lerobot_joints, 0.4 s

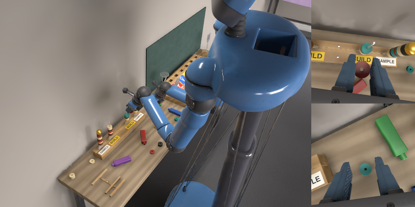R joints 9 -8 104 -9 -67 -161, 482 -315 82, 45 -22 -86, -44 -90 0, 41. L joints -36 12 102 -6 -81 -160, 528 -76 202, 49 -23 -84, -27 -96 10, 27. Torso joints 782. Base. Camera -54 1046 1296, 27 -72 -64, -93 -38 3
{"right_j1.pos": 9.2, "right_j2.pos": -8.0, "right_j3.pos": 103.6, "right_j4.pos": -9.3, "right_j5.pos": -66.8, "right_j6.pos": -161.4, "right_grip.pos": 44, "left_j1.pos": -35.5, "left_j2.pos": 11.6, "left_j3.pos": 101.8, "left_j4.pos": -5.9, "left_j5.pos": -81.1, "left_j6.pos": -159.6, "left_grip.pos": 29, "t1.pos": 781.8, "forward.pos": 0.0, "left.pos": 0.0, "turn_left.pos": 0.0}

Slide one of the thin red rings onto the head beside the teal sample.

{"right_j1.pos": 9.2, "right_j2.pos": -7.6, "right_j3.pos": 101.9, "right_j4.pos": -9.8, "right_j5.pos": -66.0, "right_j6.pos": -160.8, "right_grip.pos": 44, "left_j1.pos": -35.8, "left_j2.pos": 18.0, "left_j3.pos": 94.5, "left_j4.pos": -5.2, "left_j5.pos": -81.6, "left_j6.pos": -160.0, "left_grip.pos": 0, "t1.pos": 781.8, "forward.pos": 0.1, "left.pos": 0.1, "turn_left.pos": 0.0}
